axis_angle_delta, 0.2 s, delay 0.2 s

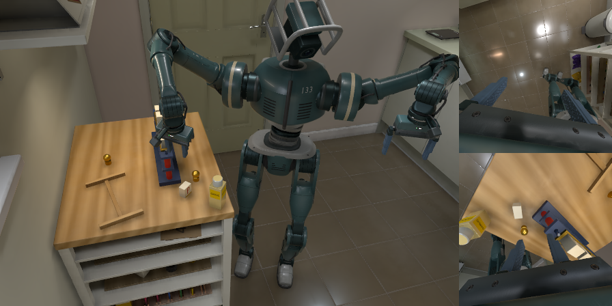R 392 -340 1153, -26 -8 -96, -14 -98 12, 46. L 309 383 1209, 0 0 -100, 0 -100 0, 110. Base. Camera 1250 3 1845, -78 -15 -61, -20 98 2

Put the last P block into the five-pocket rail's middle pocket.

right position: 2.4 2.5 -7.7; rotation: -0.07 0.34 -0.94 9.6
left position: 0.0 -0.1 0.0
base: 0.0 0.0 0.0
